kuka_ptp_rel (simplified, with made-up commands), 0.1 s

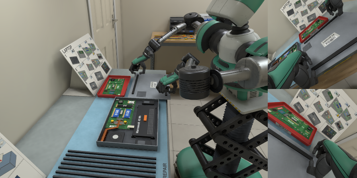R joints 26 101 -30 127 53 -49 66, 467 -373 830, 1 1 -100, 97 -24 0, 11, tips 17 29 106, 18 65 108, 6 43 74, -10 40 66, -22 39 60. L joints 99 11 -100 126 45 -93 103, 348 -94 828, 0 2 -100, -97 23 0, 11, tips 18 -29 106, 17 -66 108, 7 -43 75, -10 -40 66, -22 -39 59. Torso joints 176. Base. Camera 606 769 1330, -9 -88 -47, -99 11 -2

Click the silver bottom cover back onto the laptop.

R: PTP_REL {A1 -0.29, A2 -0.43, A3 -0.26, A4 -0.16, A5 -0.80, A6 0.13, A7 0.29}
R: GRIP(10.8)
L: PTP_REL {A1 -0.29, A2 -0.08, A3 -0.42, A4 -0.12, A5 -0.49, A6 0.16, A7 0.17}
L: GRIP(10.3)
